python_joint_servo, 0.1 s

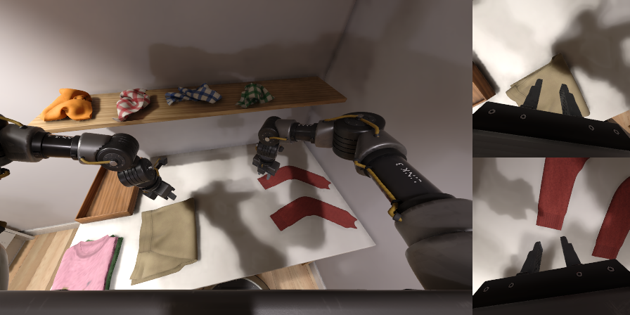R joints 83 12 -106 76 -72 -11 12, 580 -137 900, 11 -7 -99, -60 -80 -1, 37. L joints 95 45 -121 124 -57 -20 -46, 447 275 946, 18 -10 -98, -47 -88 0, 35. Torso joints 834. Base. Head 0 48. Camera 129 1 1528, 67 0 -74, 0 -100 0
right.servo_j([1.440, 0.210, -1.855, 1.330, -1.254, -0.185, 0.208])
right.gripper.move(0.037)
left.servo_j([1.656, 0.788, -2.104, 2.158, -0.989, -0.352, -0.796])
left.gripper.move(0.035)
torso.move(0.834)
base.move(0.000, 0.000, 0.000)
head.move(-0.001, 0.839)

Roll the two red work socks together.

right.servo_j([1.427, 0.197, -1.852, 1.254, -1.258, -0.165, 0.235])
right.gripper.move(0.035)
left.servo_j([1.613, 0.682, -2.085, 2.133, -0.973, -0.389, -0.781])
base.move(0.000, 0.000, -0.001)
head.move(0.001, 0.838)
